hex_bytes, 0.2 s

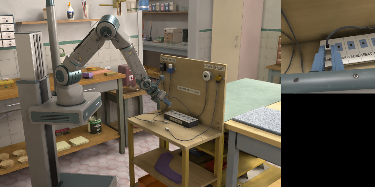R 147 520 1605, 62 68 39, 54 -2 -84, 11. Base. Camera 615, -1 27 96, 100 2 0

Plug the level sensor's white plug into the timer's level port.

8087D385D8938707A4FFF800800800
